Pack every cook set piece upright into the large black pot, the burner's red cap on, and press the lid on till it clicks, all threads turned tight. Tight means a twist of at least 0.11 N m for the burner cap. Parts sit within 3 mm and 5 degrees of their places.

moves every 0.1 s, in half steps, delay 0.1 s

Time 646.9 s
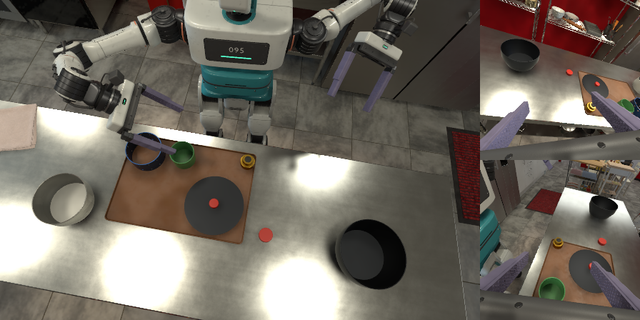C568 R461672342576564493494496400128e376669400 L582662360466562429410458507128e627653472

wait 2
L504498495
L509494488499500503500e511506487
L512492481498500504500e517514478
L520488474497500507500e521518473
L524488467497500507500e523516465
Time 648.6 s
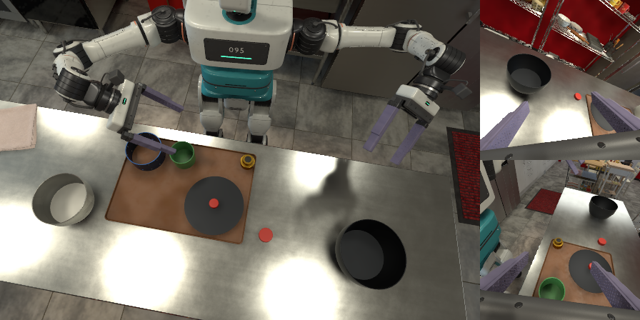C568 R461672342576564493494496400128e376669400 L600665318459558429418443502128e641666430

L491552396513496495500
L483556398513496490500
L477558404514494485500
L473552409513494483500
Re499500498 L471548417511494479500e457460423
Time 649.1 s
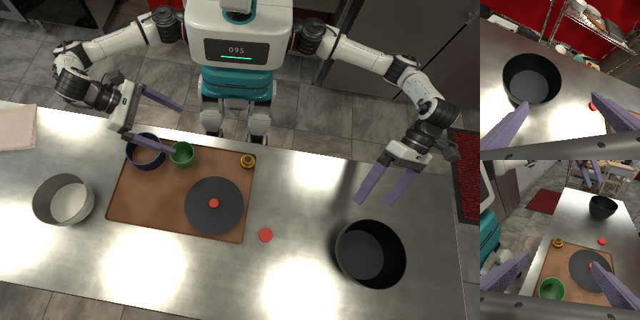C568 R461672342576564493494496400128e376669400 L594681287468572438412453490128e631670392

L469544425511494475500e454448432
L473534432508492474500
L470530439508492474500
L475520447505494474500
L478512455503494475500
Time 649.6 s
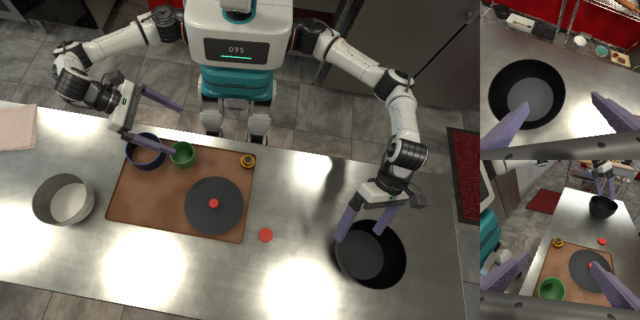C568 R461672342576564493494496400128e376669400 L586690270488582444405474482128e619662377

L480504463502494476500
L483500468500496477500e453476468
L486496473499496479500
L489492478498496485500
L492494484497496488500
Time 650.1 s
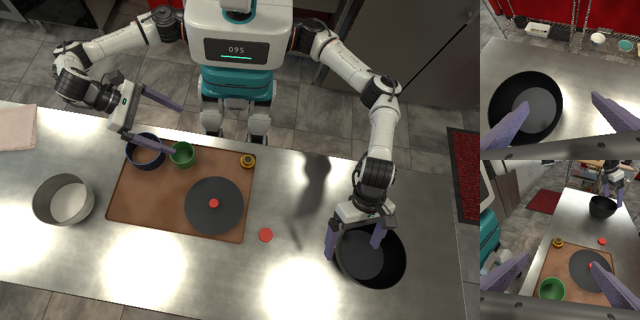C568 R461672342576564493494496400128e376669400 L581690261509583445403495478128e602656365

L496496489499498491500
L497496495500500496500
hold
L500500500
hold
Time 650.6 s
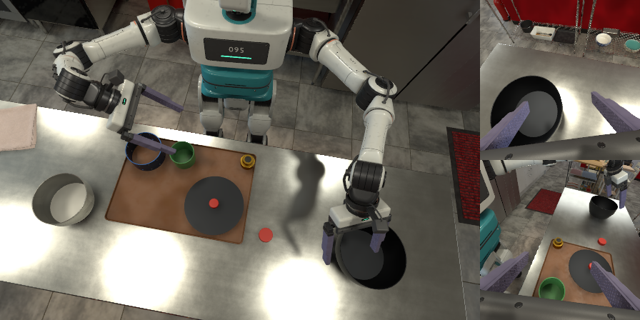C568 R461672342576564493494496400128e376669400 L581690259513582444403500477128e599655364

hold
L500514500500498500470
L502528499500498500460
L502534499500500500460
L502532499500500500460
L501530497499500498460
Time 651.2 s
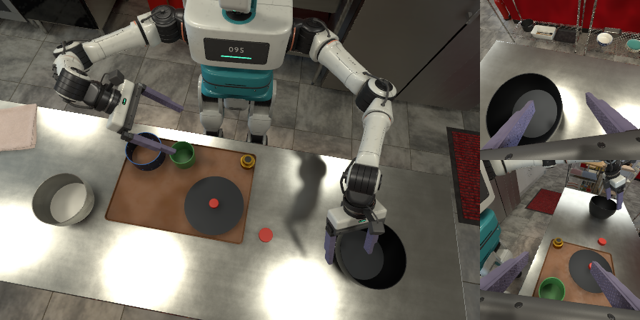C568 R461672342576564493494496400128e376669400 L581695259514582444403500476088e601658364

L499528498499500498460
L500516500500500500460
L500504500501500502460
L500500500500500500464
hold
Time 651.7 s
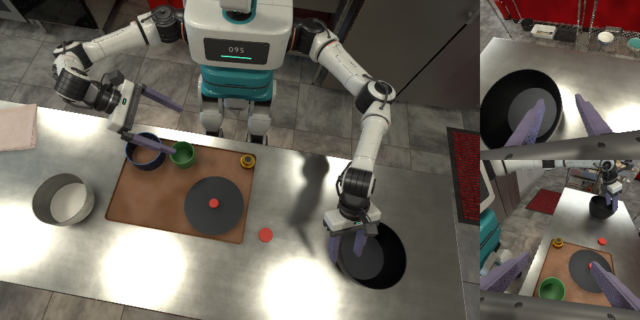C568 R461672342576564493494496400128e376669400 L581700259514582444403500476048e601660364

hold
hold
hold
hold
hold
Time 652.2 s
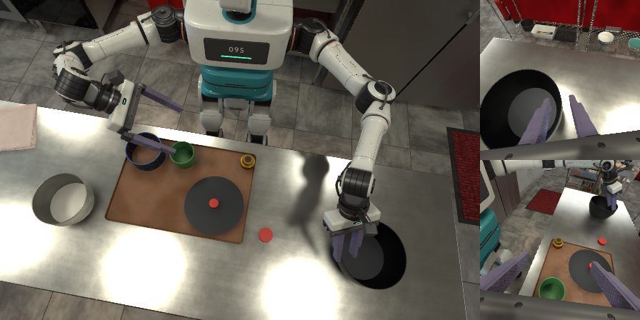C568 R461672342576564493494496400128e376669400 L581700259514582444403500476038e601660364

L503516493
L503532486
L503542482
L505544481
L505538485501502502500
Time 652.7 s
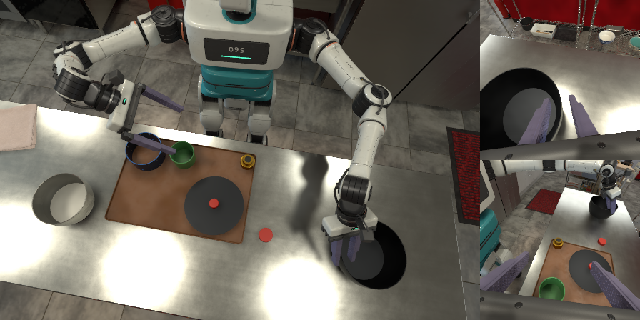C568 R461672342576564493494496400128e376669400 L582709255514582444403500476038e599664362

L503526489
L501512495500500500500
hold
L500500500
L500500500
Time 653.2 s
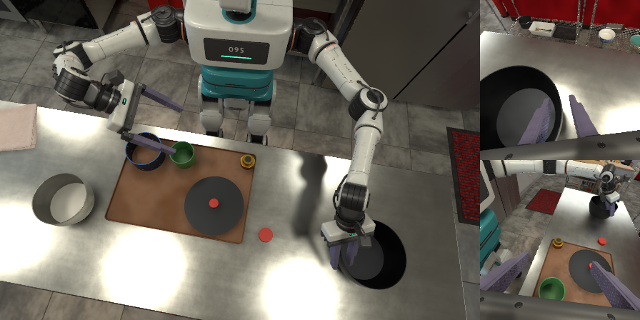C568 R461672342576564493494496400128e376669400 L582712254513582444403500476038e598665362

L500500500500500500462
hold
hold
hold
hold
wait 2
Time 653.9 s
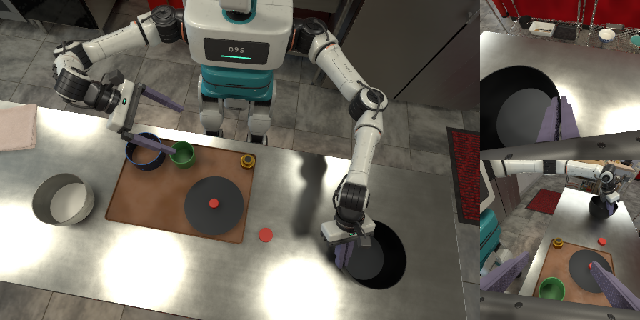C568 R461672342576564493494496400128e376669400 L582712254513582444403500476005e598665362

hold
L500496500
L498482504
L490464511500502500500
L469454530501506497500
L445458552501510497500
L432472566502512499500
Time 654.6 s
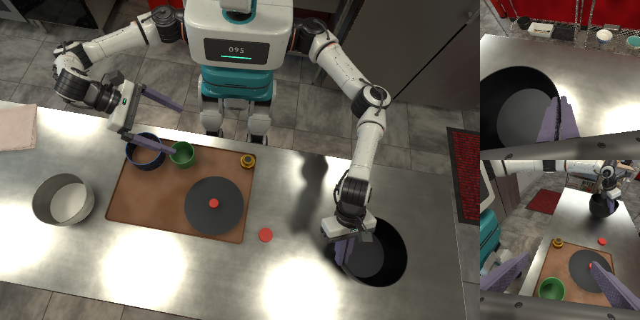C568 R461672342576564493494496400128e376669400 L577705258512582444402500479005e602662364

L427488572503514501500
L425498573503514501500
L423502574502514499500
L421504575502514499500e510492508
L421504575502514499500
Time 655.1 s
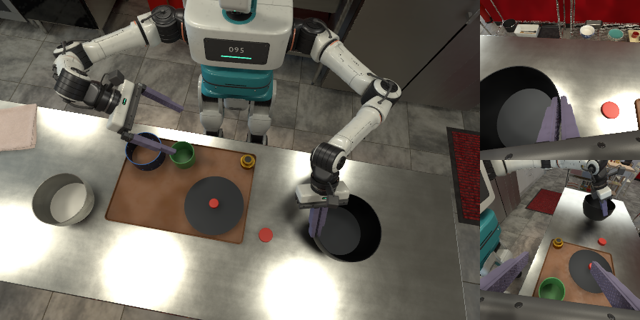C568 R461672342576564493494496400128e376669400 L557703278505582443400500492005e607661368

L424504576502514499500
L423504574502516499500
L423506574502516499500
L423506574500514500500
L427504569500512500500
